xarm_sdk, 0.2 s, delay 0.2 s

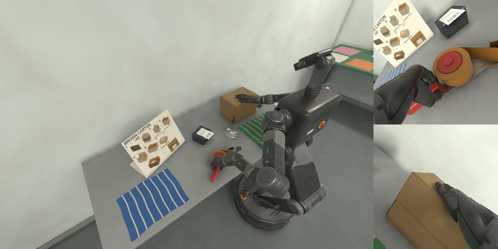R 461 -59 937, 41 15 -90, 86 26 44, 30, tips 56 104 74, 27 144 97, 4 154 102, -18 144 97, -40 123 85. L 149 447 834, 0 -1 -100, -92 -39 0, 16, tips 16 -32 124, 21 -63 126, 4 -62 125, -12 -60 121, -27 -59 109. Base. Camera -389 914 1876, 67 -33 -67, -50 -86 -8
right.set_servo_cartesian([461.5, -58.7, 937.0, 154.1, -1.2, 107.5])
right.set_gripper_position(263)
right.move_thumb(55.8, 104.0, 74.2)
right.move_index(26.8, 143.7, 96.6)
right.move_middle(4.4, 153.6, 101.7)
right.move_ring(-17.7, 144.5, 96.5)
right.move_little(-39.9, 123.4, 84.9)
left.set_servo_cartesian([149.3, 446.9, 834.3, -179.9, -0.4, -67.1])
left.set_gripper_position(139)
left.move_thumb(16.4, -31.7, 123.8)
left.move_index(20.6, -63.1, 125.8)
left.move_middle(3.8, -61.8, 124.9)
left.move_ring(-12.0, -60.2, 121.3)
left.move_little(-27.1, -58.7, 109.5)
base.move(0.0, 0.0, 0.0)

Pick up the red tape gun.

right.set_servo_cartesian([460.3, -58.5, 931.4, 155.8, -1.3, 107.7])
right.set_gripper_position(226)
right.move_thumb(55.5, 103.9, 74.4)
right.move_index(27.1, 140.9, 99.7)
right.move_middle(5.4, 148.4, 107.5)
right.move_ring(-17.7, 142.2, 99.7)
right.move_little(-39.9, 123.7, 84.7)
left.set_servo_cartesian([159.4, 446.6, 856.9, -179.9, -0.4, -67.0])
left.set_gripper_position(4)
left.move_thumb(18.4, -63.6, 109.0)
left.move_index(19.5, -41.4, 116.9)
left.move_middle(4.5, -52.4, 120.9)
left.move_ring(-12.4, -55.6, 120.0)
left.move_little(-26.7, -57.2, 109.2)
